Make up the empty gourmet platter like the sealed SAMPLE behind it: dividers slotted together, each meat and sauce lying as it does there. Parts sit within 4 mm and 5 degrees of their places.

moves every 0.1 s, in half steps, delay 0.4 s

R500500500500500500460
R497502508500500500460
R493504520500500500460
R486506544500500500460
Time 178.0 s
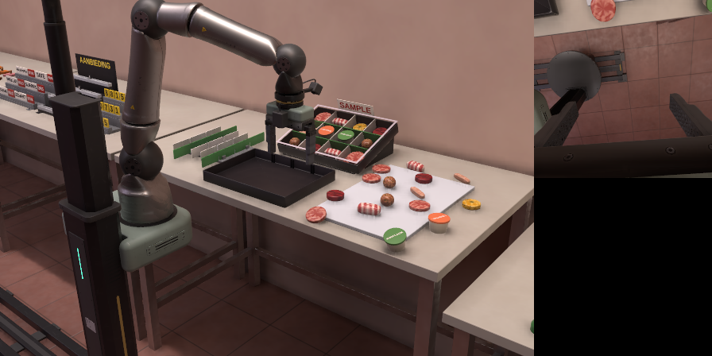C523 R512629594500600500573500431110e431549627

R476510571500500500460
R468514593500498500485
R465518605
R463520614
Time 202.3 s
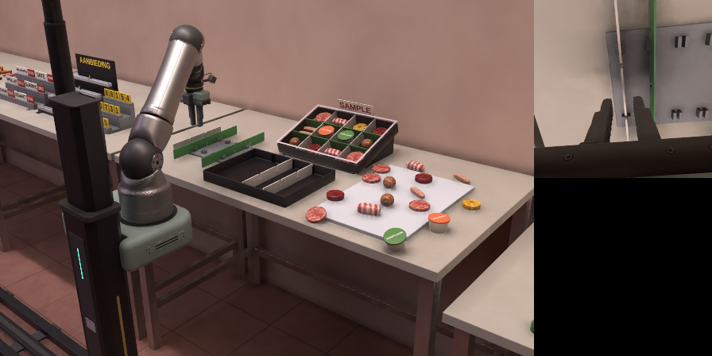C523 R434668781500600500578500437024e441577697

R500538500501500498500
R500516500
R500504500
hold
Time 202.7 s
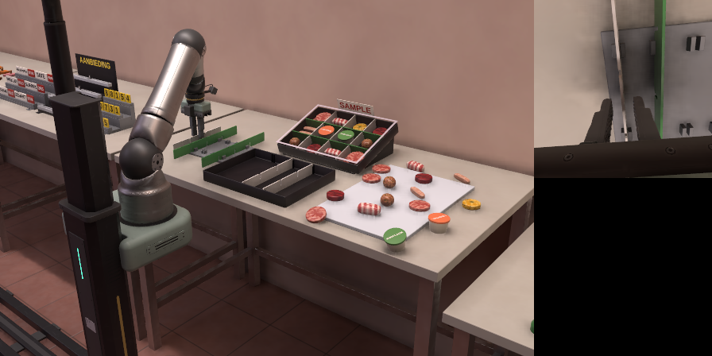C523 R434679781500600500578500437024e442580700

hold
R500500500500500500476
hold
hold
hold
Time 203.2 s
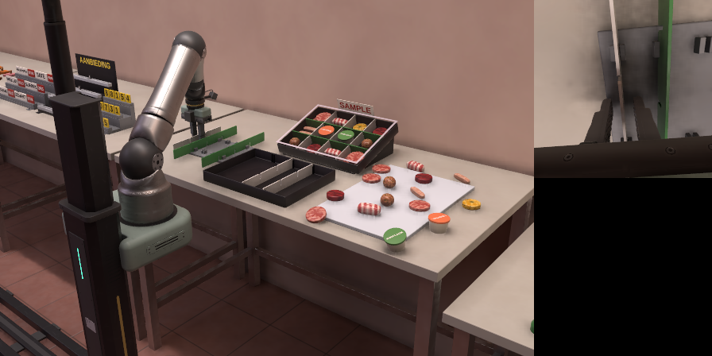C523 R434683781500600500578500437024e442582701

R500498500
R500488500
R500472500
R501450498
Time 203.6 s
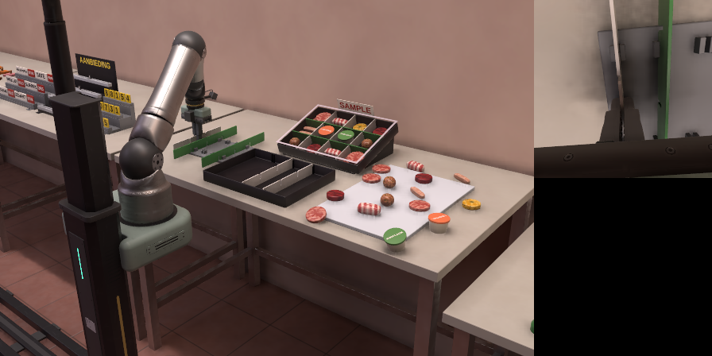C523 R434683781500600500578500437002e442582701

R505438493
R518448471499500502500
R537466445
R556480422e525456434
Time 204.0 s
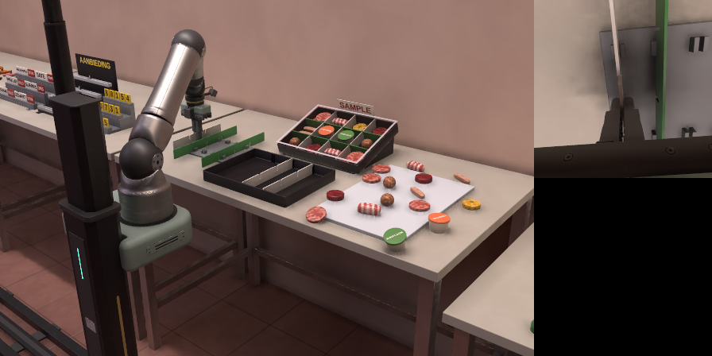C523 R434679781500600500578500437002e442581700

R562490406499502502500e526456425
R567498398
R567498398497500500500
R567500398496500502500
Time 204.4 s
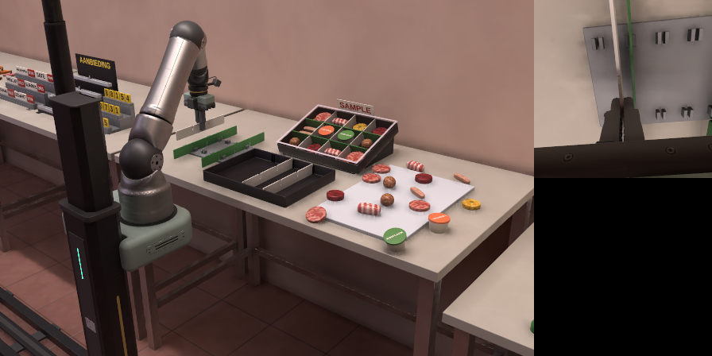C523 R440669772500600500578500437002e443573692

R569500399496502502500
R569500399
R566500400
R566502400497502500500
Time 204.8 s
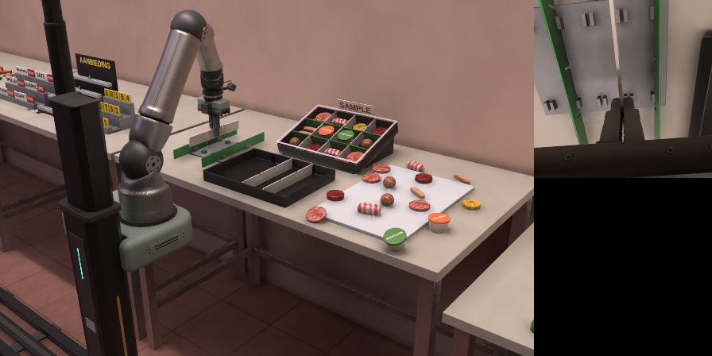C523 R454668750499600499577500437002e447564675

R565504401
R561510411
R552514424499500502500e512496466
R535520451
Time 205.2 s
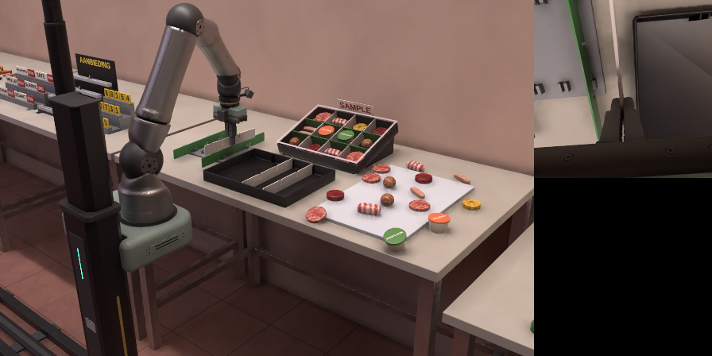C523 R469668728498600498577500436002e446557661

R517520476
R506512492
hold
hold
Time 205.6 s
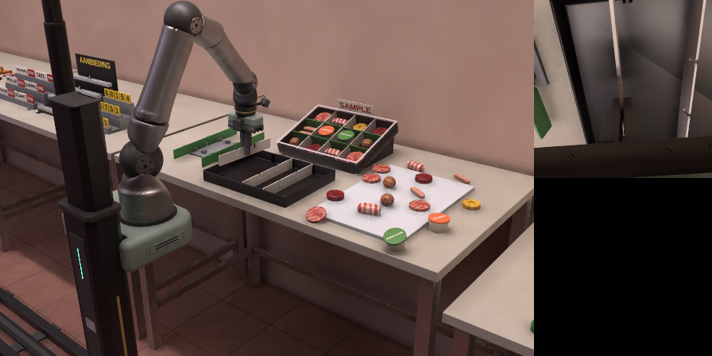C523 R481670710497600497576501435002e446555652

hold
R500502500
R500504500
R499506502
R499508502
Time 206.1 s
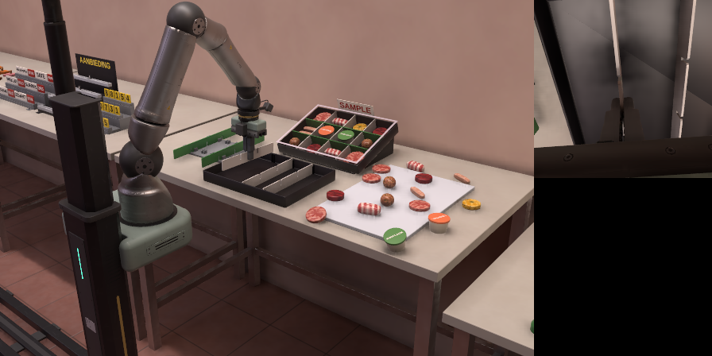C523 R483673708497600497576500435002e448555651

R500510500
R500512500
R503510502
R504508505
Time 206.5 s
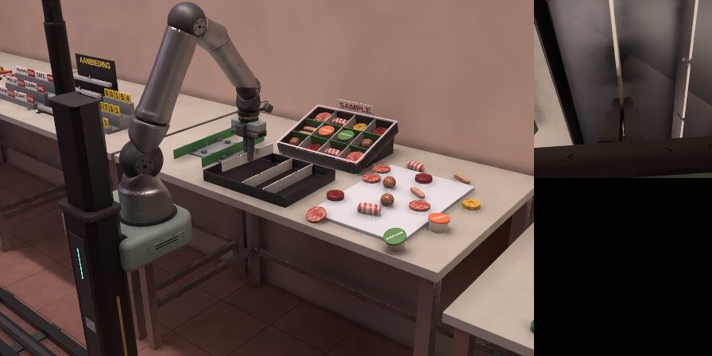C523 R482674708497600497576500435002e449556651

R503510502501502498500
R502512501
R502512501502500497500
R500510500504500498500
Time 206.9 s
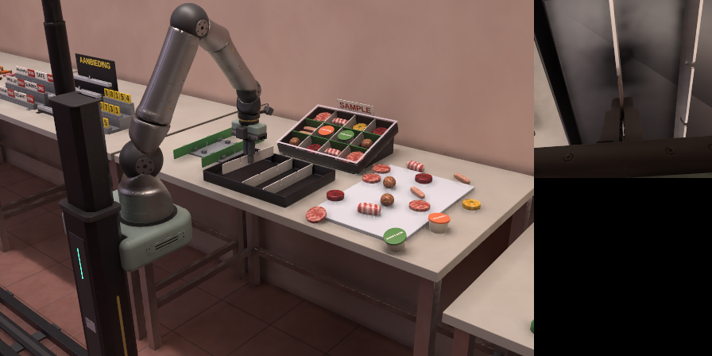C523 R483676708497600497576500435002e450556652

R500508500504500498500
R498510499502500497500
R498512499
R500510500
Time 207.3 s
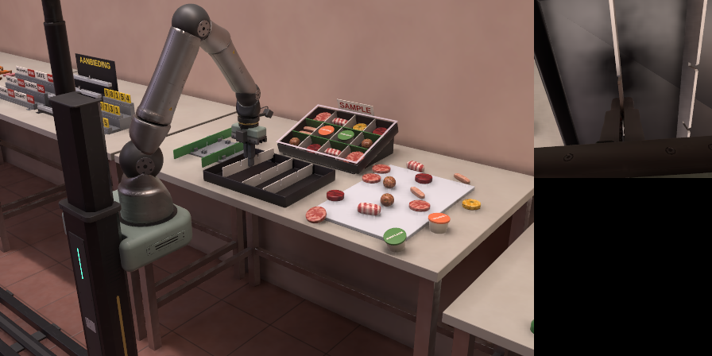C523 R483679708499600498576500435002e451557653

R500510500
R500512500
R500512500
R500512500
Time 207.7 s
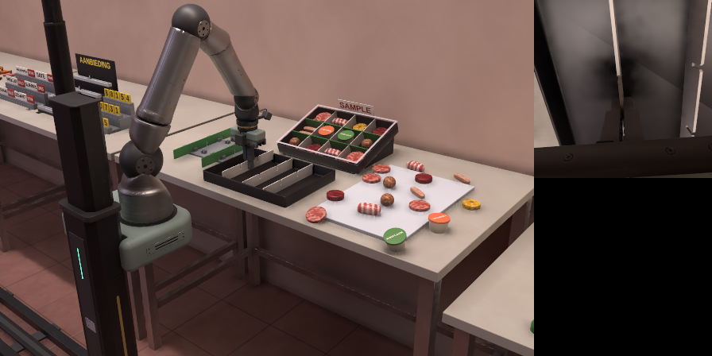C523 R483681708500600500576500435002e451557653

R500508500
R500504500
hold
hold
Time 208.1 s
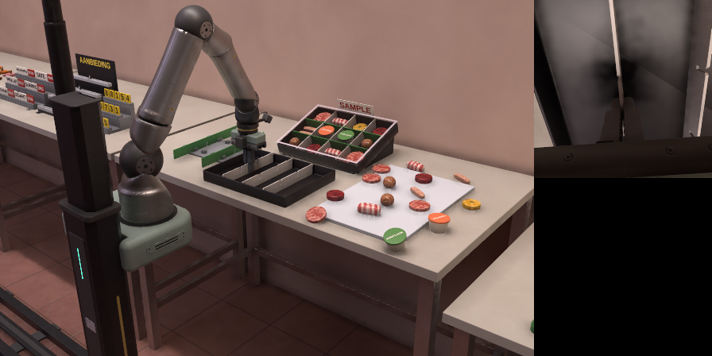C523 R483683708500600500576500435002e453558654

R500500500
hold
hold
hold
R500500500500500500522
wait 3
R500496500
R500488500
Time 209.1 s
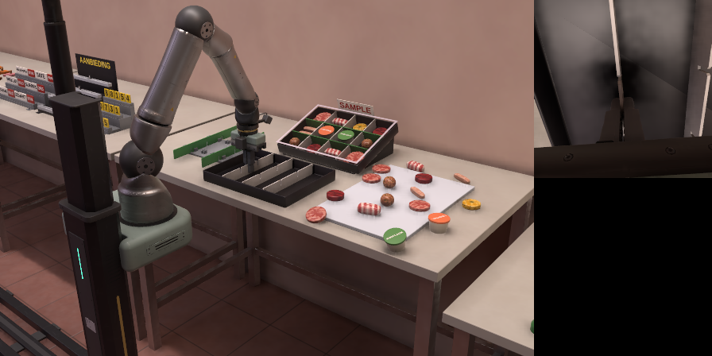C523 R483684708500600500576500435004e453558655

R500472500
R499450504
R496436517
R489444546
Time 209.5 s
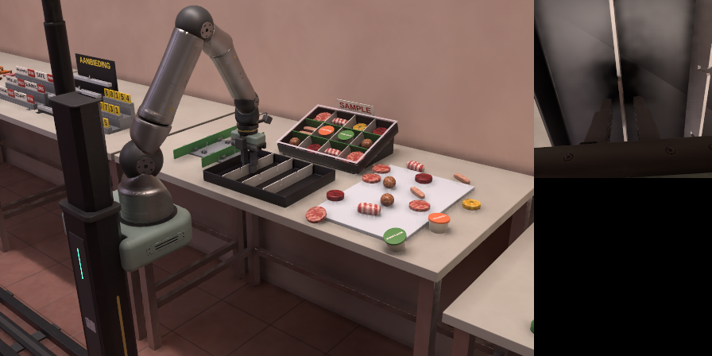C523 R483683708500600500576500435024e453558655

R483460576500498500500
R477476599
R473488611500498500500
R472496615
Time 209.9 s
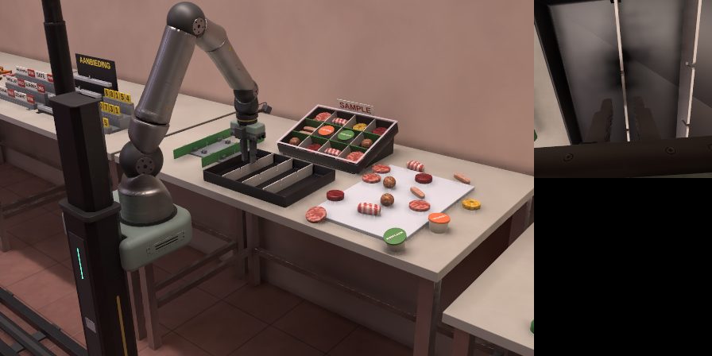C523 R482674710500600500576500435024e447555652

R473500611500498500500
R477502599
R481502582
R488500555502500501500
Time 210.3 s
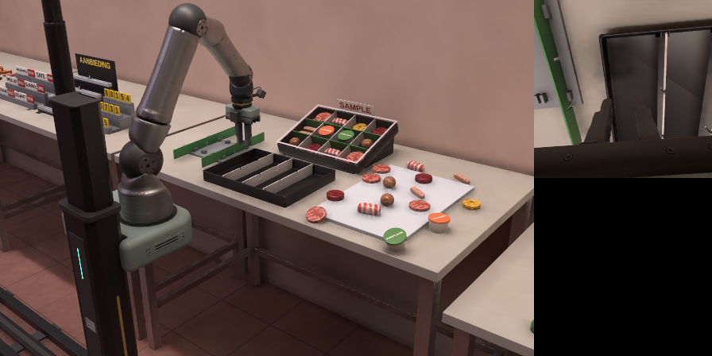C523 R478667730500600500577500436024e449558660

R492500531
R498500513
hold
hold
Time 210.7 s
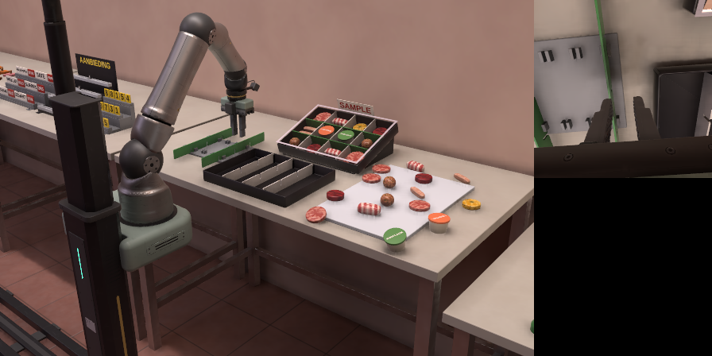C523 R472667752500600499577499436024e453566674

R500514497
R498532499e513510506
R500552500e518520516
R500564500e518524520
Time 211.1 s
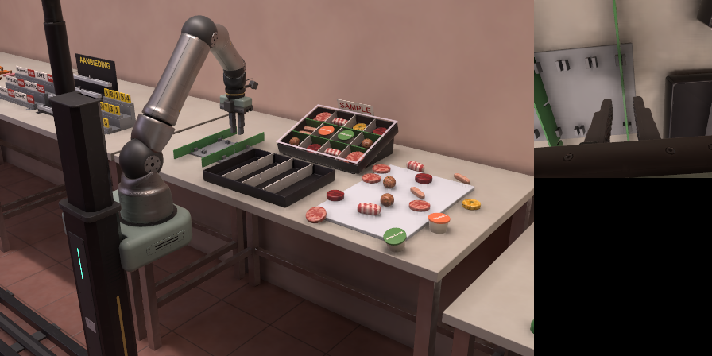C523 R471667756500600500577500436024e453568677

R500558500
R500538500
R500516500
hold
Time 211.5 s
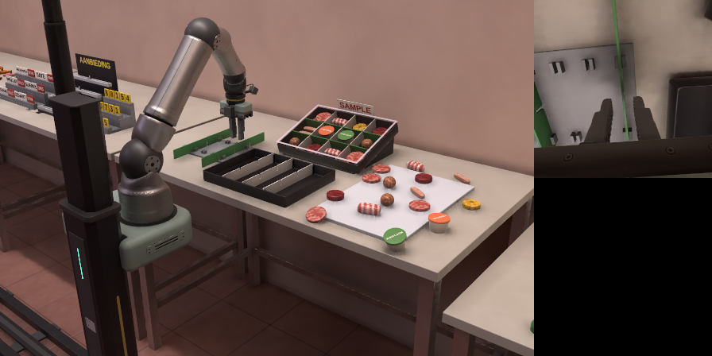C523 R471674756500600500577500437024e456570679

hold
R500500500500498500476
hold
R500500500500500500500
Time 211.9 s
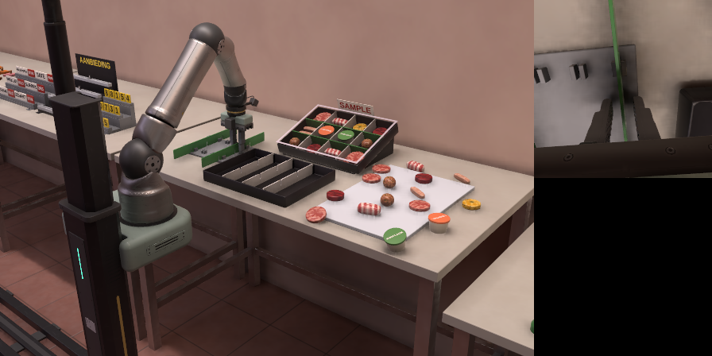C523 R471683756500600500577500437024e458573682

hold
R500498500
R500488500
R500472500
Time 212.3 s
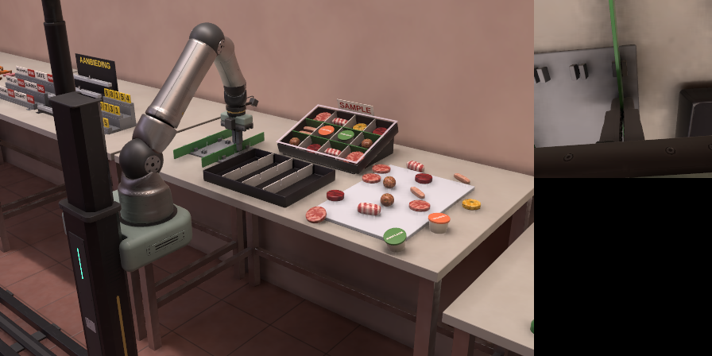C523 R471683756500600500578500437002e458573682

R501452498500502500500
R503440495500506500500
R513448478500516500500
R527466458498526499500
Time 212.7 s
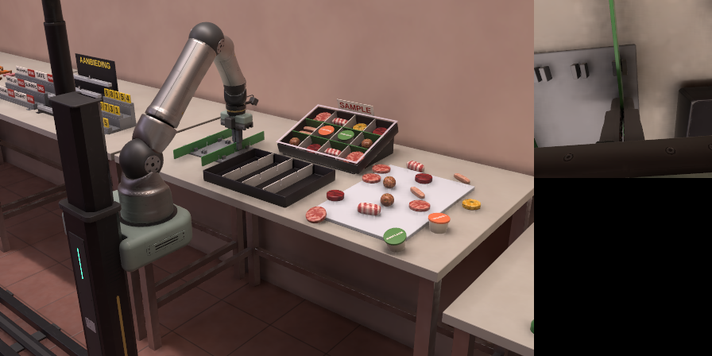C523 R471681756500600500578500437002e457573682

R537482445498536499500
R539490442500544500500
R539494442500548500500
R538498443498550499500
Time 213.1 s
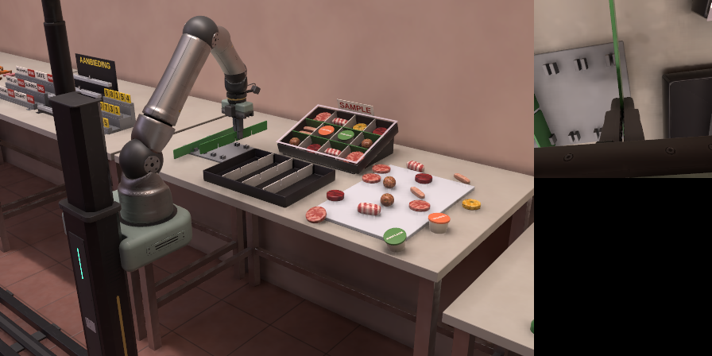C523 R473670752500600500572500430002e454568677

R535500447498550499500
R534500448498550499500
R534498448498550499500
R534500448500552497500
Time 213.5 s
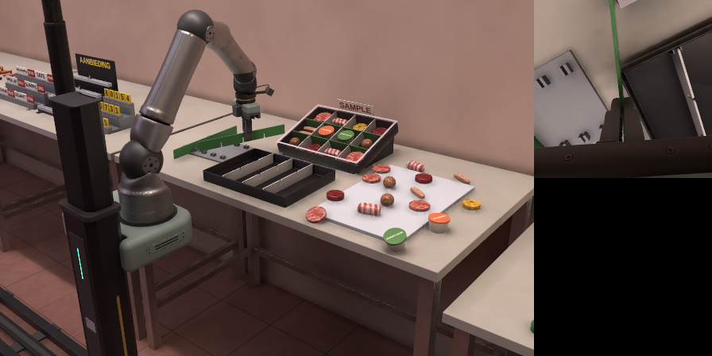C523 R482668740501600500545500411002e452563669

R534500448501552498500
R534500448501550498500
R535500447500550497500
R537500445498550499500e502494480
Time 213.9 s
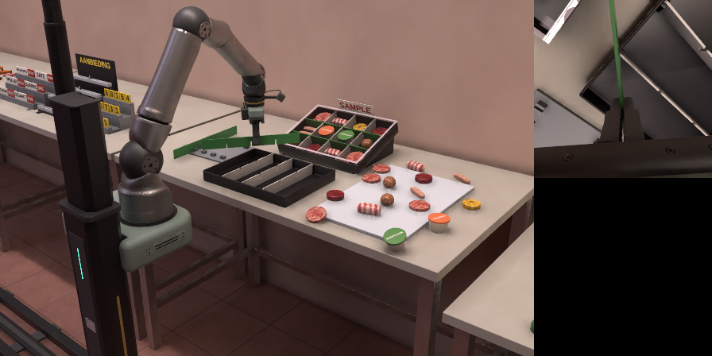C523 R490668728501600499507498400002e450560665

R539502442500548500500
R541504438501546498500
R538510443500540497500
R534514448498530499500
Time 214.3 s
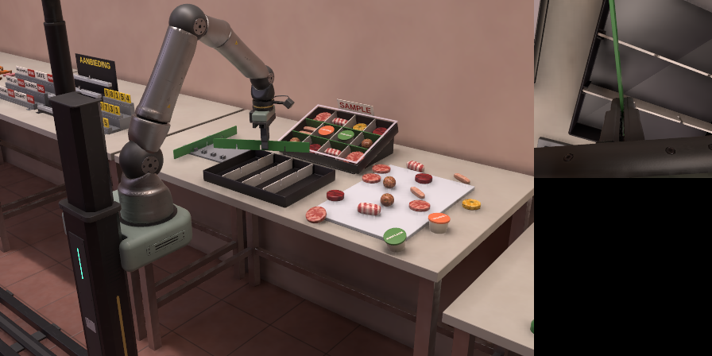C523 R497668716502600498468499405002e448558661

R524518463500518500500
R513518478
R506512492
hold
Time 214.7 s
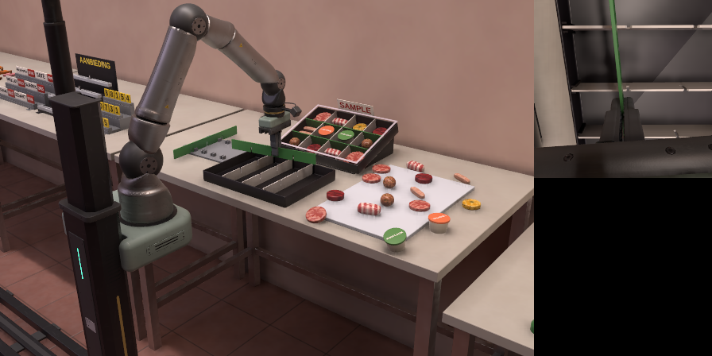C523 R506670704502600498440500420002e449557657

hold
hold
R500502500
R500504500
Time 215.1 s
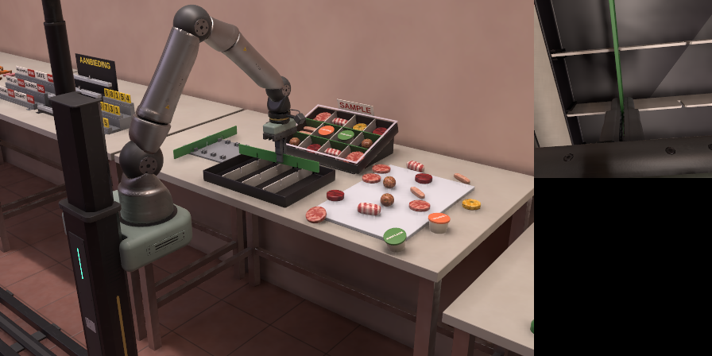C523 R508673699502600498435500424002e451558656

R500506500501500498500
R500508500
R500510500
R499512502
R498510503
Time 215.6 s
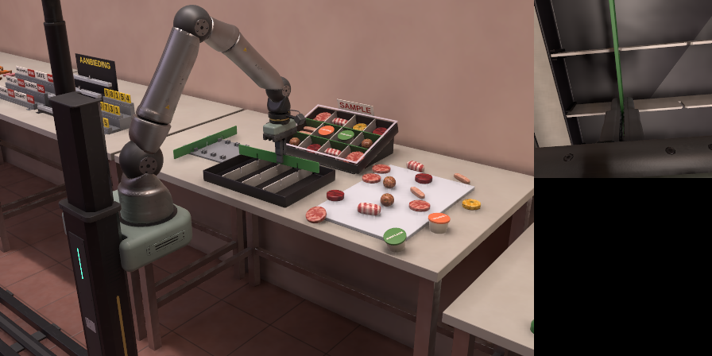C523 R508673700502600498435500424002e452558657

R495508504
R496510502
R499512502500500503500
R499512502502500504500
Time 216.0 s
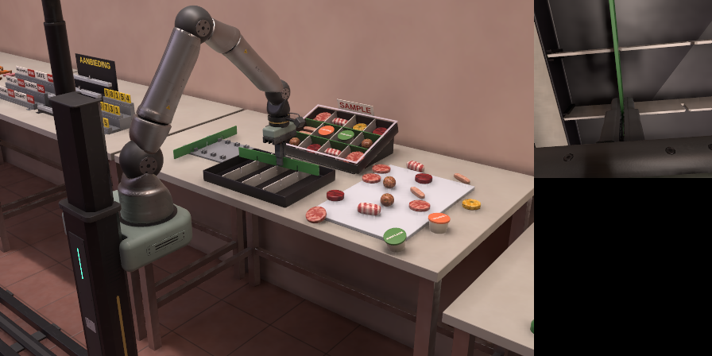C523 R508675700503600498435501424002e452559657

R500510500
R500510500502500501500
R500512500502500501500
R500512500
